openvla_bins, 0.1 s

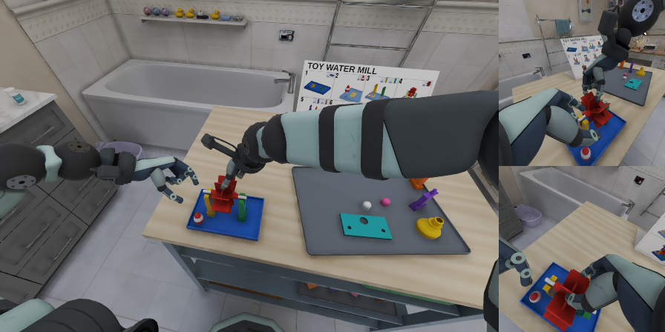R -58 38 515, -49 73 47, 16 -46 87, 18, tips 13 18 104, 12 58 105, 6 38 53, -9 35 47. L -140 53 463, 62 73 30, -48 65 -59, 26, tips 13 -12 105, 13 -66 105, 5 -36 62, -9 -34 55. Base. Head 12 48. Camera 549, 0 -67 -74

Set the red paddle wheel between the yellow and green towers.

128 130 131 128 128 128 10 128 128 128 128 128 128 128 128 128 128 128 128 128 128 128 128 128 128 82 128 128 128 128 128 128 128 128 128 128 128 128 128 128 128 128 128
